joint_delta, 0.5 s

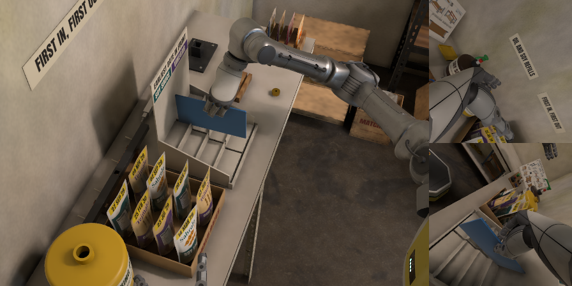R joints 31 66 0 103 90 -93 -59, 609 -478 195, 30 -21 -93, 18 97 -16, 0, tips 17 42 135, 23 57 132, 4 56 132, -11 59 131. L joints 39 39 -25 137 19 -68 143, 620 92 383, 43 -90 2, -88 -42 24, 104, tips 9 10 133, 25 -112 135, 7 -113 135, -11 -113 131. Torso joints 681. Base. Camera 489 481 1294, 8 -60 -79, -99 -14 0

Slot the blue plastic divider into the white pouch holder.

R493497499501495506496500t505523491i500489495m501492495r500500500
